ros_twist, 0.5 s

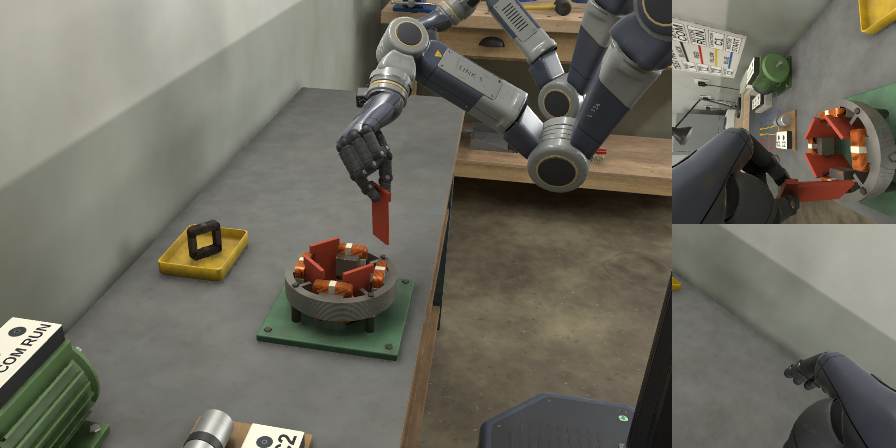R 487 -315 1001, 13 19 -97, 98 14 16, 96, tips 15 -12 123, 21 106 124, 4 106 125, -13 107 122, -28 104 102. L 451 280 981, -42 44 -79, -70 -71 -2, 0, tips 15 -37 124, 17 -53 125, 7 -44 65, -10 -41 58, -21 -41 52. Base. Camera 307 1178 1394, 20 -87 -46, -97 -23 1

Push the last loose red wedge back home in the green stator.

right_twist: {linear: {x: 0.001, y: 0.000, z: 0.000}, angular: {x: 0.00, y: 0.00, z: 0.00}}
right_gripper: {position: 0.096}
right_thumb: {thumb_x: 0.000, thumb_y: 0.000, thumb_z: 0.000}
right_index: {index_x: 0.000, index_y: 0.000, index_z: 0.000}
right_middle: {middle_x: 0.000, middle_y: 0.000, middle_z: 0.000}
right_ring: {ring_x: 0.000, ring_y: 0.000, ring_z: 0.000}
right_little: {little_x: 0.000, little_y: 0.000, little_z: 0.000}
left_twist: {linear: {x: 0.027, y: 0.030, z: -0.019}, angular: {x: 0.05, y: -0.06, z: 0.00}}
left_gripper: {position: 0.001}
left_thumb: {thumb_x: 0.000, thumb_y: 0.000, thumb_z: 0.000}
left_index: {index_x: 0.000, index_y: 0.000, index_z: 0.000}
left_middle: {middle_x: 0.000, middle_y: -0.002, middle_z: -0.003}
left_ring: {ring_x: -0.001, ring_y: -0.002, ring_z: -0.001}
left_little: {little_x: -0.001, little_y: -0.002, little_z: -0.002}
cmd_vel: {linear: {x: 0.000, y: 0.000}, angular: {z: 0.000}}
